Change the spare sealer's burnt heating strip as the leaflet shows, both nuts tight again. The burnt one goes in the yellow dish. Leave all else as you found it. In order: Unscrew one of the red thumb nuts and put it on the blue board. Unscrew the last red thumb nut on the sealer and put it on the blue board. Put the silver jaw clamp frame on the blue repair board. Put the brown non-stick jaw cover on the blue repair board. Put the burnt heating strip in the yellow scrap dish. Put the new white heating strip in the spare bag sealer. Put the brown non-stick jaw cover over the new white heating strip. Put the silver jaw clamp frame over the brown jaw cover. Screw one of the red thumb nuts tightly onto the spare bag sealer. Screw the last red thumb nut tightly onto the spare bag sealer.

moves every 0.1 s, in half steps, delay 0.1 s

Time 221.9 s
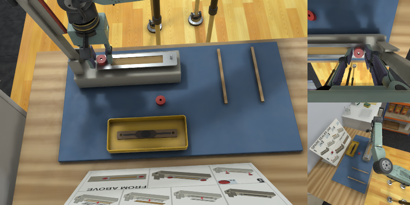C565 R458667366501600500401501489034e540623399

R500500500498390501500
R501500502498394501500e504488505
R500498500500392500500
R500500500501392502500
R500500500500392500500
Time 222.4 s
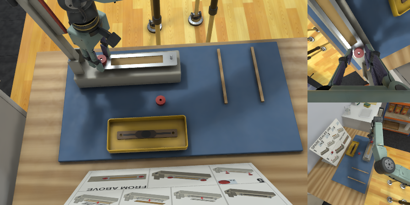C565 R458667366501600500456500410034e540619400

R500500500500416500500
R500500500500456500500
hold
R500500500
hold
R500500500500500500488
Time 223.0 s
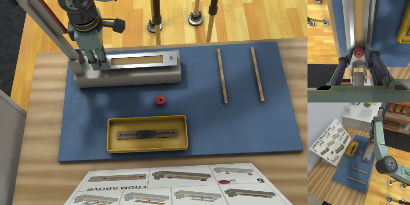C565 R458667366500600500503500400034e540615402

hold
hold
hold
hold
R500500500500500500495
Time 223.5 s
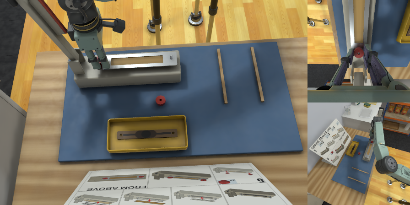C565 R458667366500600500503500400026e540615402

R500500500500524500500
R500500500500568500500
R500500500500598500500
R500500500500608500500
R500500500500608500500
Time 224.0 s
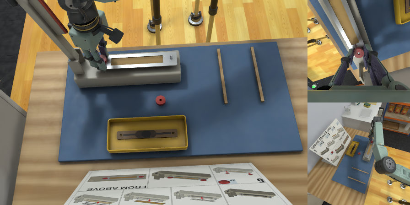C565 R458667366500600500454500411026e540617401

R500500500500610500500
R498500501502608499500
R500500500502608499500
R500500500500608500500
R500500500500610500500e498524491
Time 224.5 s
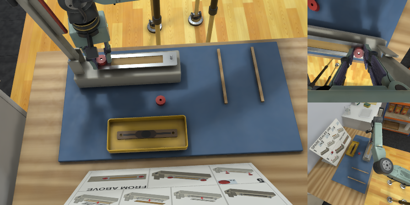C565 R458667366500600500400500491026e540622399

R500500500502608499500
R500500500502608499500
R500500500500586500500
R500500500500540500500
R500500500500512500500
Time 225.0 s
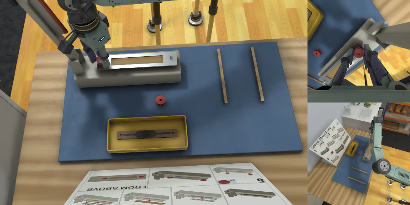C565 R458667366500600500429500570026e540627398

hold
hold
R500500500500498500515
R500500500500498500508
R500500500500500500500
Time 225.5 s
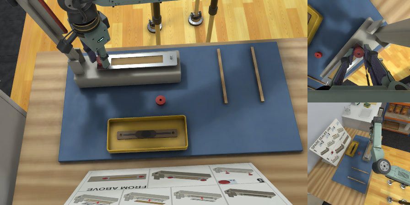C565 R458667366500600500430500572028e540627397

hold
R500500500500476500500
R500500500500434500500
R500500500500402500500
R500500500500394500500
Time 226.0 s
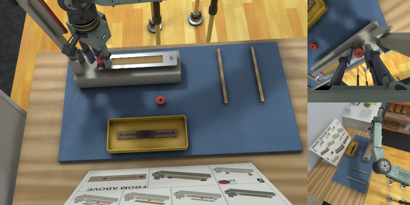C565 R458667366500600500411500546034e540626398

R500500500500392500500
R500500500500392500500e501488504
R500500500500394500500
R500500500498390501500
R501500502498392501500
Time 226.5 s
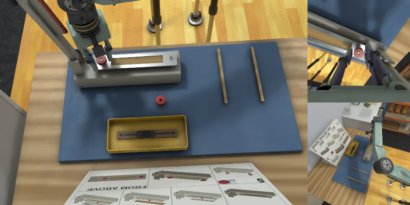C565 R458667366500600500413500450034e540622399

R500500503500394500500
R500498500500394500500
R499500498500392500500
R500500500500414500500e501490504
R500500500501458502500
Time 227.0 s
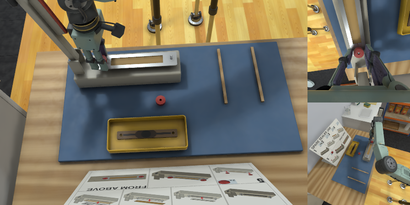C565 R458667366501600500493500400034e540616401

hold
hold
hold
R500500500500500500488
hold
hold
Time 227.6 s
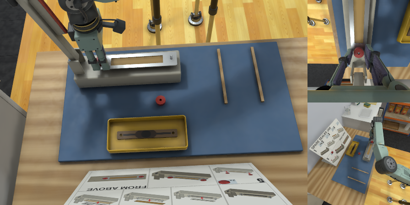C565 R458667366500600501504501400033e540616401

hold
hold
R500500500499502498495
R500500500499524498500
R500500500500566500500
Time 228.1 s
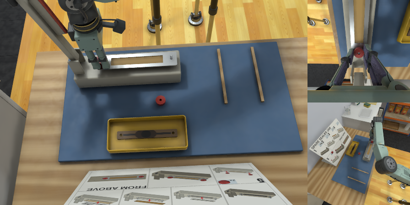C565 R458667366500600501503501400026e540616401

R500500500500598500500
R500500500500608500500
R500500500500606500500
R500500500500608500500
R500500500500610500500
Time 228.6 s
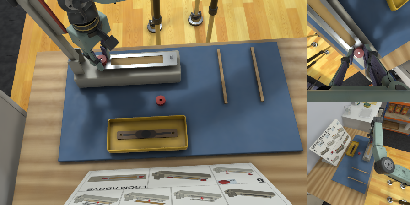C565 R458667366500600500430500429026e540620400

R500500500500608500500
R500500500500610500500
R500500500500608500500
R500500500500608500500
R500500500500608500500e494522492
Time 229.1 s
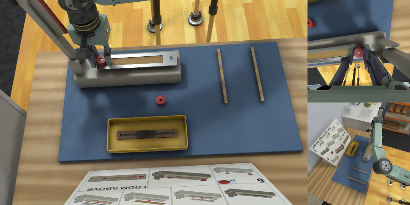C565 R458667366500600500402500521026e540624398

R498498501500584500500
R498498501500542500500
hold
hold
R500498500500500500514
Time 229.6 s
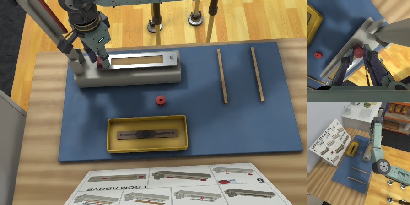C565 R458667366500600500430500572026e540628397

R500498500500500500508
hold
R500500500
R500502500500492500500
R500502500500456500500
